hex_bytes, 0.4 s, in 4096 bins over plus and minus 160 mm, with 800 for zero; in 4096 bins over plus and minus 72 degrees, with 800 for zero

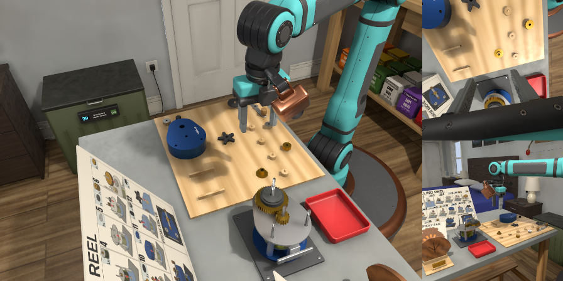R 89 471 585, 0 100 -2, 96 1 29, 64. Camera 1510, -3 66 75, 100 4 0

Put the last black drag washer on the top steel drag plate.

D6C8F384A8027FE83D6BB
